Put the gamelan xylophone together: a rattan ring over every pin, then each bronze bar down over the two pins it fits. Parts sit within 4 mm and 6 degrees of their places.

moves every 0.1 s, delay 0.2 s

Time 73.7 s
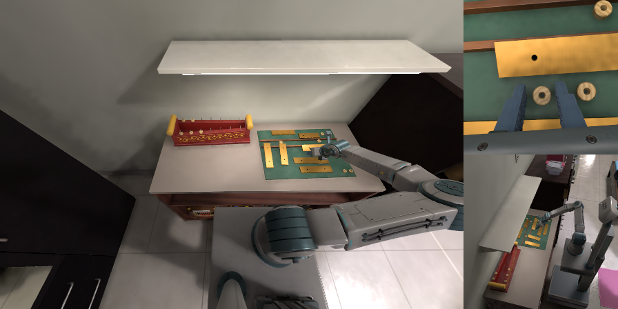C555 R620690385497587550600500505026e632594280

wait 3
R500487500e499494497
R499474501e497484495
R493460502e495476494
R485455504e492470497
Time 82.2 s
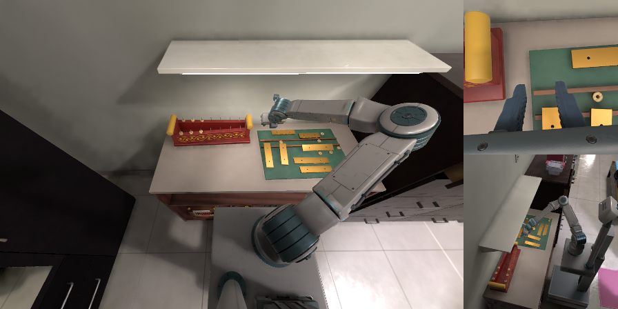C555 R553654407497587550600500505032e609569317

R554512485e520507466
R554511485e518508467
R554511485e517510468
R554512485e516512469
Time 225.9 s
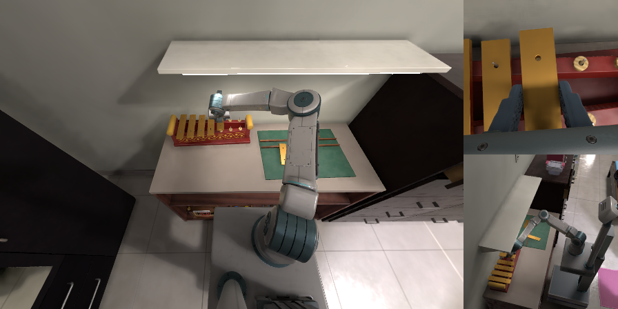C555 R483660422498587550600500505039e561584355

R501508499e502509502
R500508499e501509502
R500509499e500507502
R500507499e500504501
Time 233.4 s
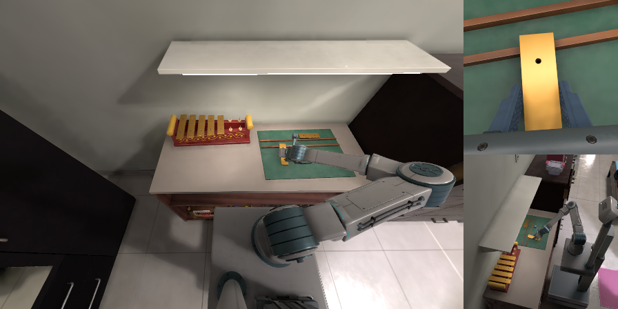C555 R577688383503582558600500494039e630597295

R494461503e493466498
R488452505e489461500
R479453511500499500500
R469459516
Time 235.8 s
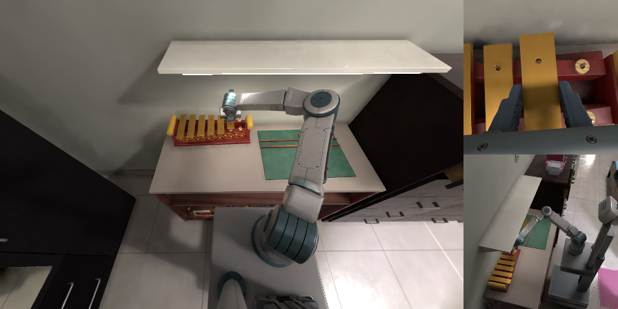C555 R498658423497587550600500506039e572581351

hold
hold
R500497499
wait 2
R500502499
R500506499
R500509500
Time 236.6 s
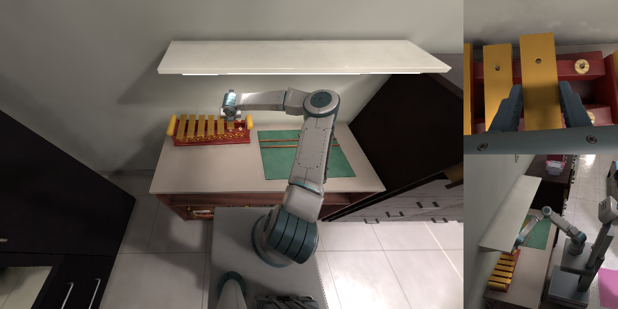C555 R498659423497587550600500505039e572581351

R500508500
R501508499
R501508499
R500509499
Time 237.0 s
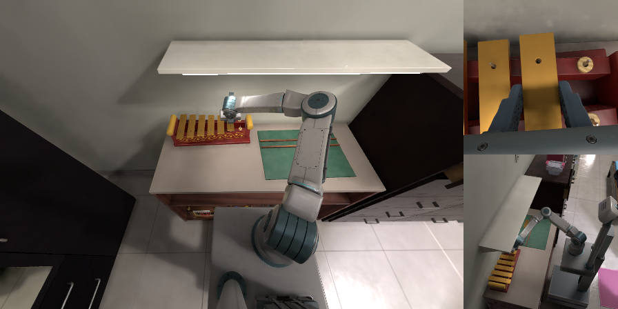C555 R498663423497587550600500506039e571583352

R500508499
R500504499
hold
hold
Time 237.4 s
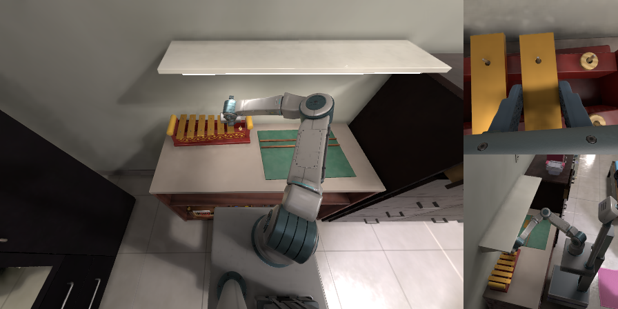C555 R498667423497586550600500505039e571585353

hold
R500500500500500500510
hold
hold
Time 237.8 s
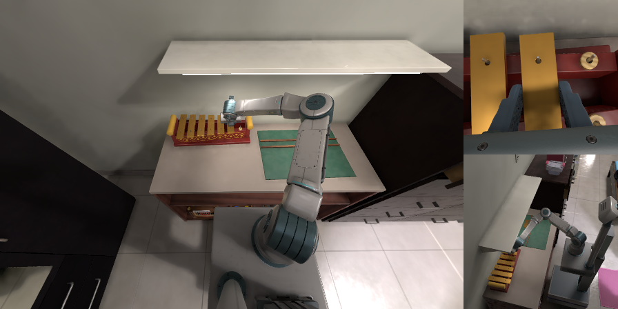C555 R498667423497587550600500506040e571585353

hold
R501498500
R500489500e502496498
R502478499e504490495
R514469499500501500500e511483490
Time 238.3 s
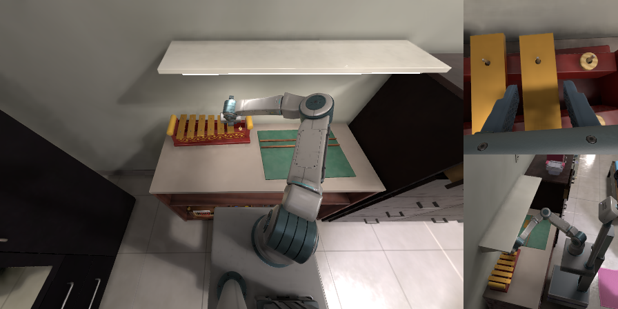C555 R498667423497587550600500505049e571585353

R528467499500503500500e520480484
R542477499500507500500e524483482
R551490498500512500500e525489482
R555498498500516500500e524492483
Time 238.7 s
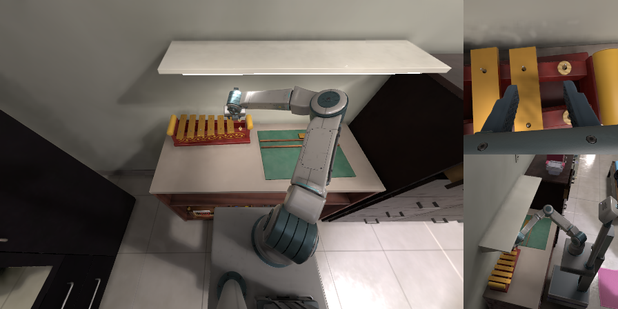C555 R506654423499586550600500502049e576579349

R554500498500518500500e521494485
R551500499500518500500
R548501499500519500500
R546502498500519500500
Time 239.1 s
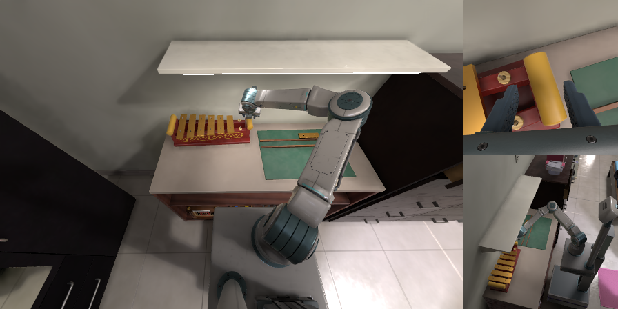C555 R528653423510586549598500479049e586575342

R544503498500519500500e510499492
R542504498499519500500e509502494
R541506498499519500504e508503496
R540506498500518499500e507503496
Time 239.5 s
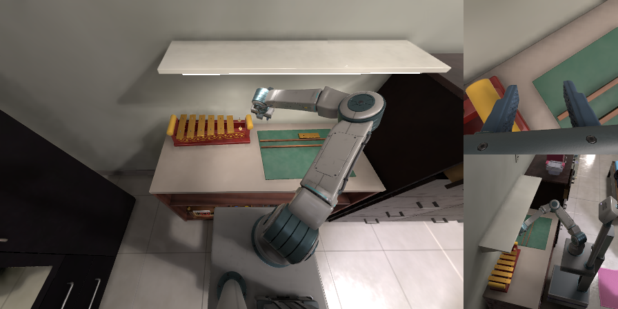C555 R545654422522586545590501456049e591573337

R539507498500518499500
R539508498500519500500
R539509498500519500500
R540509498500519500500
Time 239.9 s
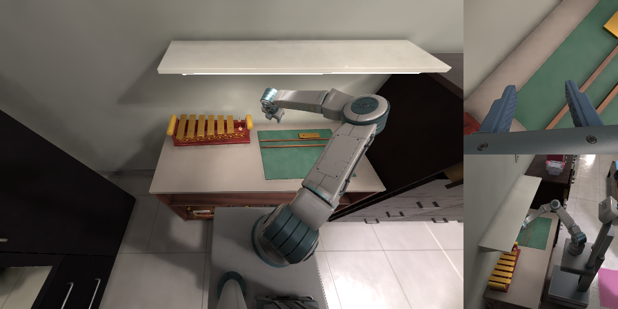C555 R564657422534587536572500431053e594575335

R540509498500518500500e507510500
R540510497500518500500e508512500
R542511497500519500500e507513500
R543511498500519500500e506513500
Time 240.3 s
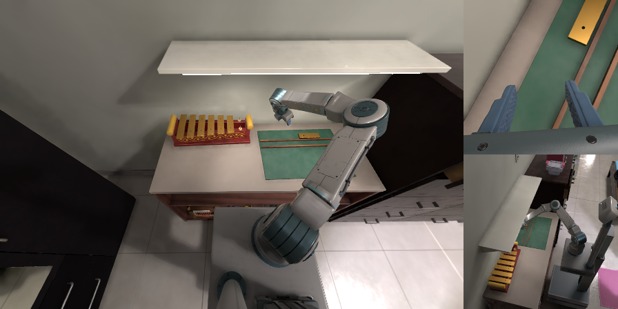C555 R581661421543587525551500414053e597578335

R546511497500519499500e506513500
R549511497501518499500e506514501
R551513497500517500500e507517500
R549516498500515500500e506520501
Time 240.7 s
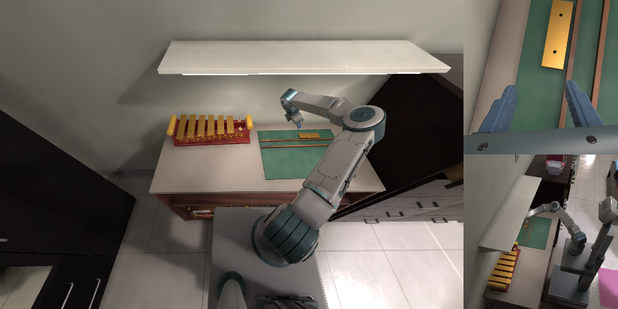C555 R600666420548587512525500403053e600583335

R544520498500512500500
R530521498500507499500
R516519499
R505512500
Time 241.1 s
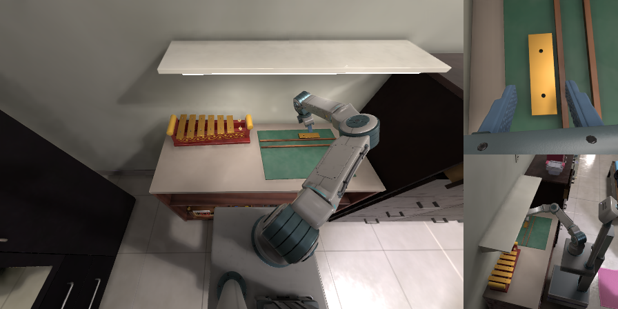C555 R620673419550587502505500400053e602591336

R501504500
hold
hold
hold
hold
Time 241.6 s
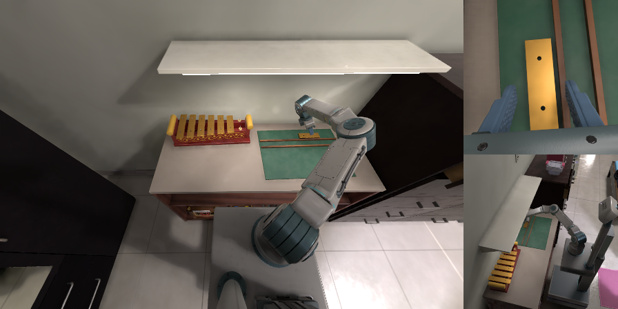C555 R622678419550586502504500400053e603595336

R500500501
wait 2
R499500500
hold
R501500500500500500470
R506502501498500499500
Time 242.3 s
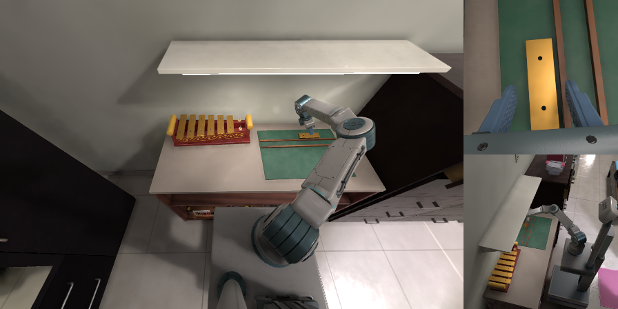C555 R622678419550586502504500400053e603595336

R512504503495499497500
R514505504492498496500
R515505504490497495500
R515504504489497494500
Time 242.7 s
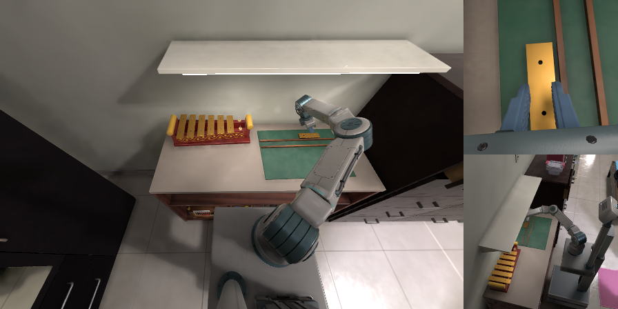C555 R625678420552585499505496400023e601597338

R515505504489497493500
R515508504490497494500
R515511504491497494500
R511514503494498496500
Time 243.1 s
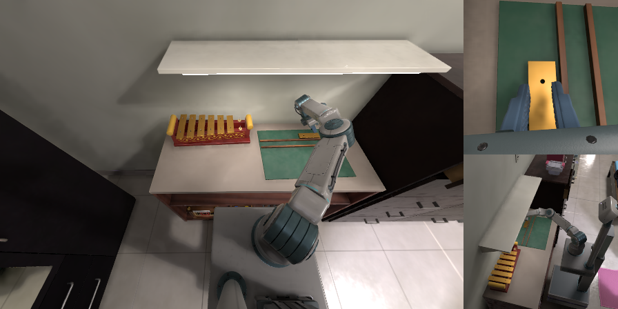C555 R631681422559580489508481402023e594604345

R506516502
R503510500
hold
hold
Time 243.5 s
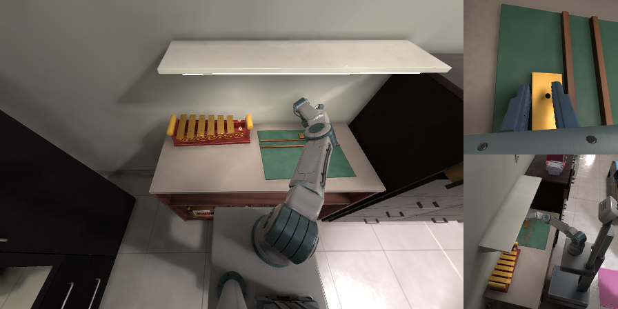C555 R636686423563576484509471405023e587614350

R500500500
hold
R500502500
R500504500
R500506500
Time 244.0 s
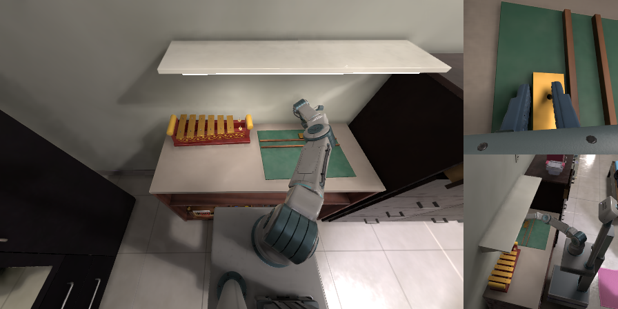C555 R636687423563576484509472405023e586615350

R500506500
R501506500
R500500500
hold
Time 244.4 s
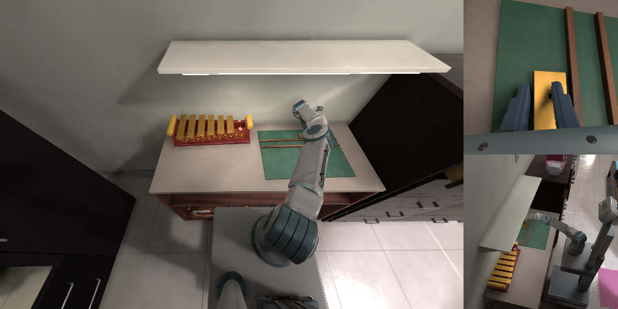C555 R636689423564575484509472405023e586616350

hold
hold
hold
hold
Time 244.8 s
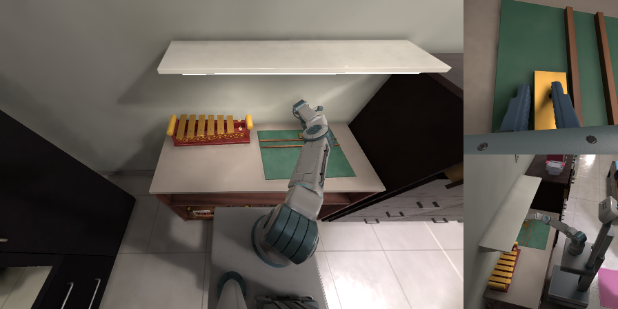C555 R636689423564575484510471405023e586616350

R500500502500498500500
R500500504500496500500
R500500504500495500500
R500500504500496500500
R499500504500496500500
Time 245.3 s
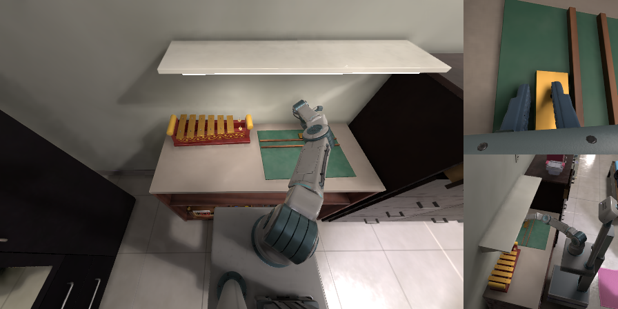C555 R636689424564576486512472405023e586616350

R499500505500495500500
R499500504500495500500
R499500504500496500500
R499500504501496500500
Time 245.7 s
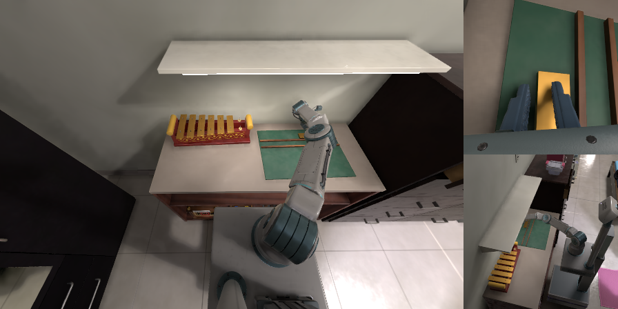C555 R636689425565575489518471406024e587614349

R499500504501496500500
R499500504500495500500
R499501504500495500500
R499501504500496500500
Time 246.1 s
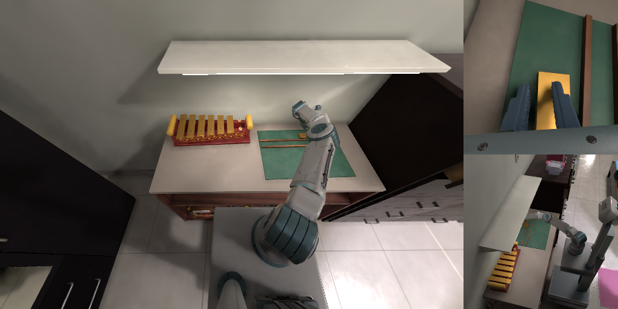C555 R636689427565575494524472407023e589613349

R499500504500496500500
R499500505500496500500
R499500505500496500500
R499500504
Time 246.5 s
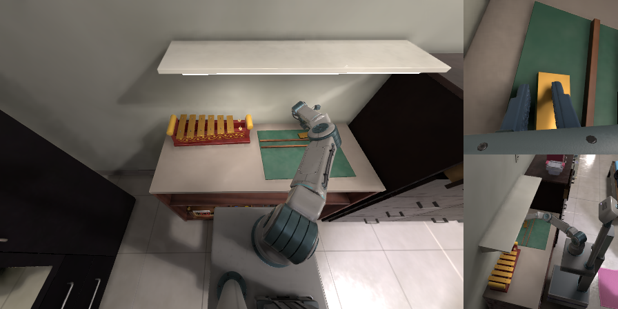C555 R635689428566575497530471409023e590612348

hold
hold
hold
R498490499502500502500
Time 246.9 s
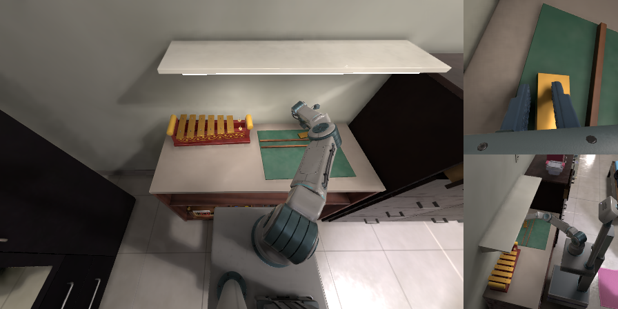C555 R635689429566575500533471410023e589612348

R495481497504500503500
R490480492507501506500
R483487488509501509530
R481489487510501511500
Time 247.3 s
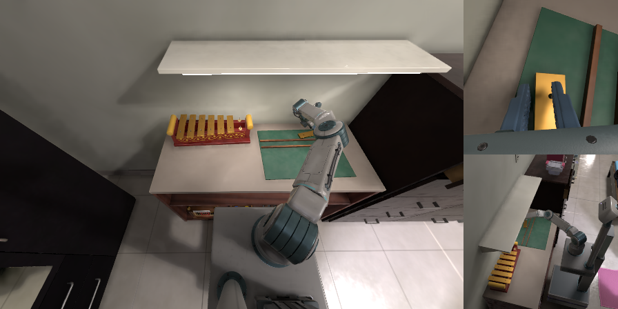C555 R633684429564577503534476409023e592607346

R481490487510501511500
R482492488509500510500
R484493490507500507500
R491496494503500504500
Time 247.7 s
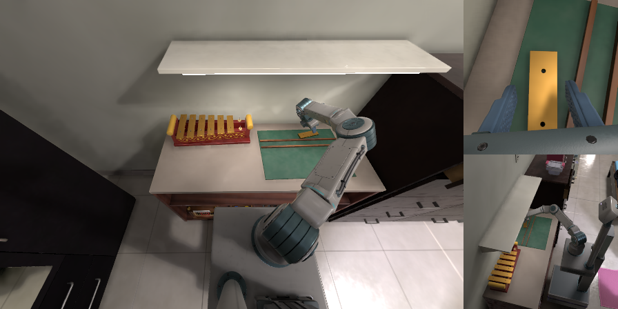C555 R625679423552585514534494406053e603595336

R497499498
hold
R500500500
R501501500500501500494
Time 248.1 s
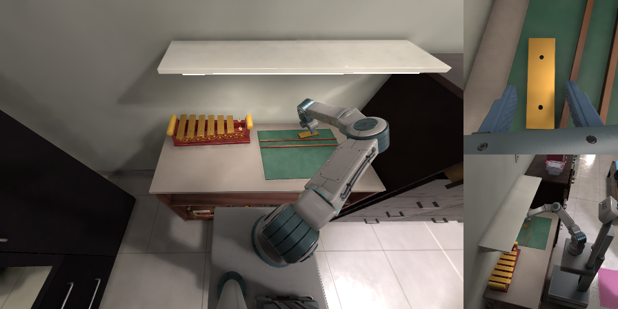C555 R622678421547587517535500406053e607591331

R505505502500503500500
R510509504500506500500
R511515504500507500500
R510518503500506500500
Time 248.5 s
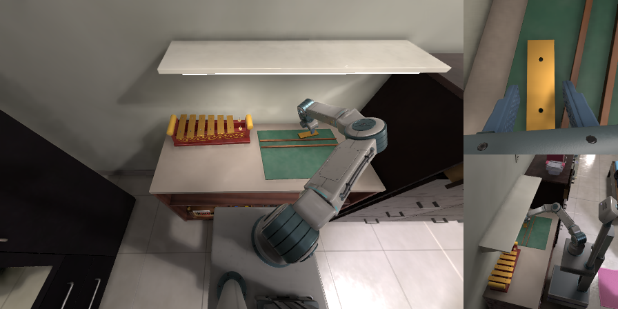C555 R624679422547587516532500405047e606592332

R506517501
R502514501
R499513500
R500512500
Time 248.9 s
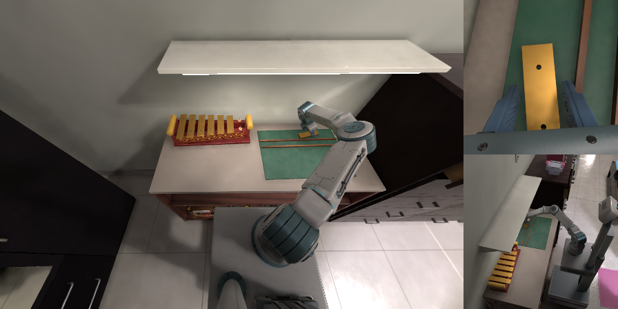C555 R627686423548587512525500403047e604598335

R501507500
hold
hold
R499500500500500500484
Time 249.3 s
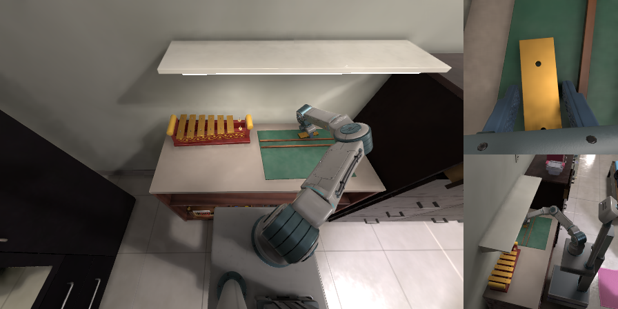C555 R627690423548587513525500403047e604601336

Re502503498
R500500500
hold
hold
hold
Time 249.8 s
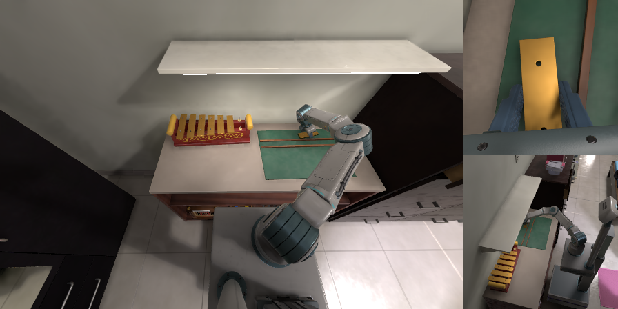C555 R627690423549587513526500403039e605602336

R500488500500500500490
R499474500
R493456501501497500500
R482449500501494500500
R467455501500489500500
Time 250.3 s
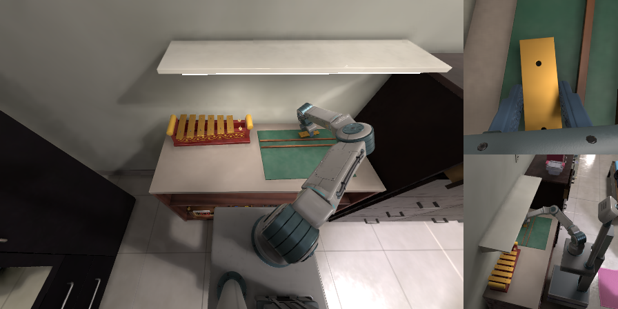C555 R627686422548587512526500403039e605599335

R454469501500485499500e498474493
R447480501500483499500e496480496
R447484501500481500500
R449486502500480500500
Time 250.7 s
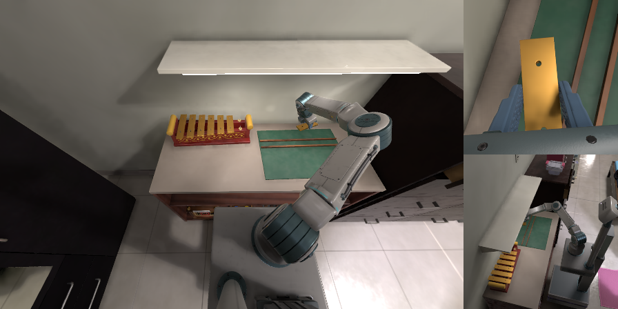C555 R614669423546587520540500408039e605585331

R451487501500480500500
R452487501500481500500
R453487501500481500500e496492500
R455487501500480500500e497494500
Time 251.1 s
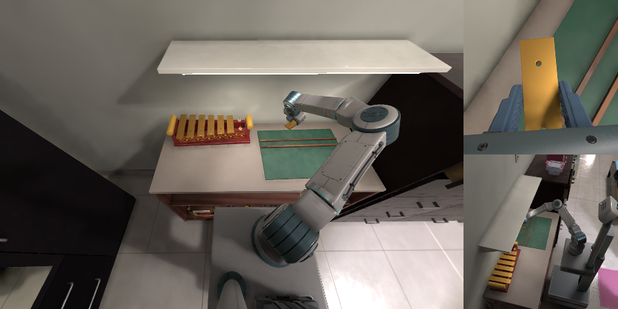C555 R593664423539586532564500423039e602578330

R456488501500480500500
R455488501500481500500
R454488500500481500500
R453489500500480500500
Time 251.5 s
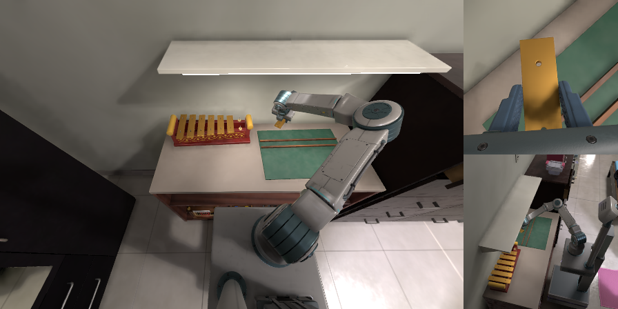C555 R576660424529587541581500442039e600575330

R452489500501480500500e493499506
R449491500501481500500
R446492501500481500500
R443494500500481500500
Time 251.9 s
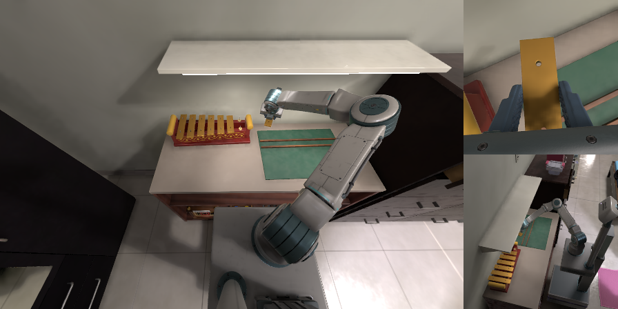C555 R554655424515587548596500471039e597572332

R441496500500483500500e481505517
R443499499500488500500e478508520
R447504500500492500500
R461509500
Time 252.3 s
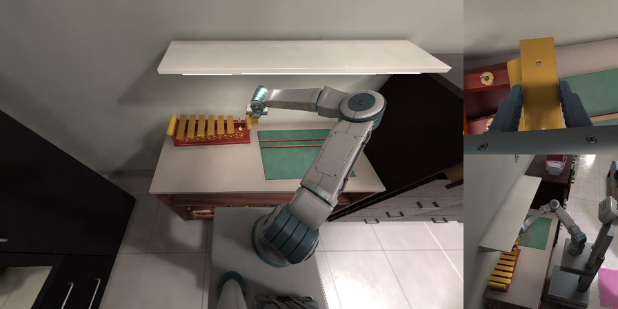C555 R530653424501587550600500498039e590573338

R478512499
R492508499
R498501499501499501500
hold
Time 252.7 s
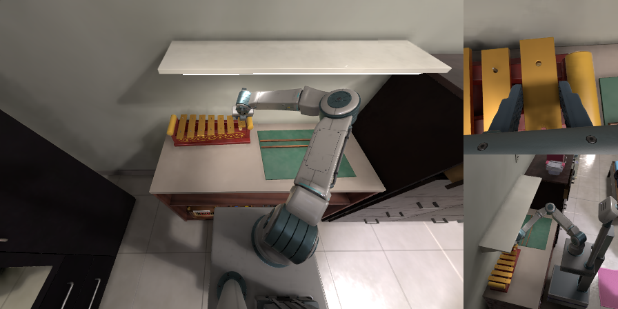C555 R513658424498587550600500505039e581577345

hold
hold
hold
R500502500
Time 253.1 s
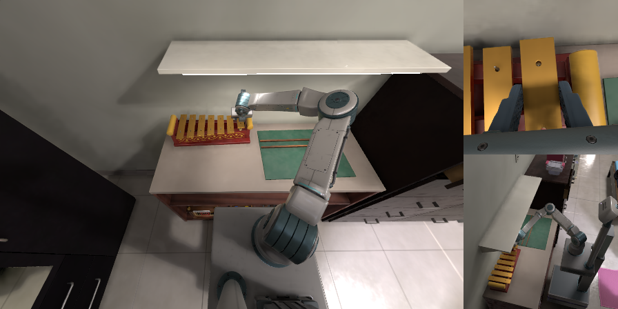C555 R512659424497586550600500506039e581577345

R500506501500501500500
R500509501
R501508500
R501508499
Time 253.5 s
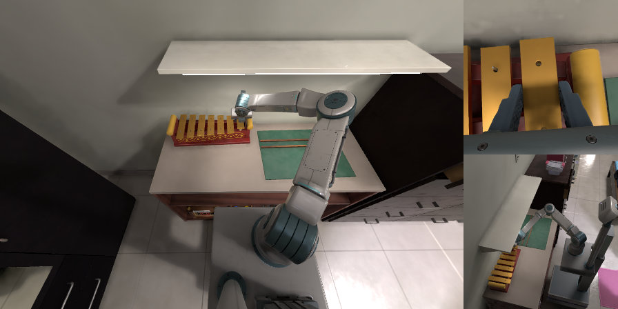C555 R512661424497587550600500505039e581578346

R500508499
R499508499
R500507499
R500504499
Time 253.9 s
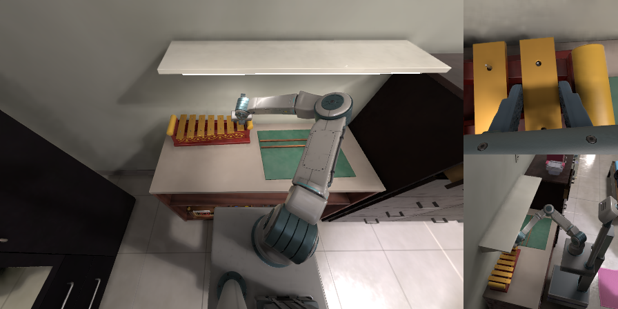C555 R512666424497587550600500505039e580581347

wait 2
R500498499
hold
R500498500
hold
R500500500500500500510
R500500500500500500504
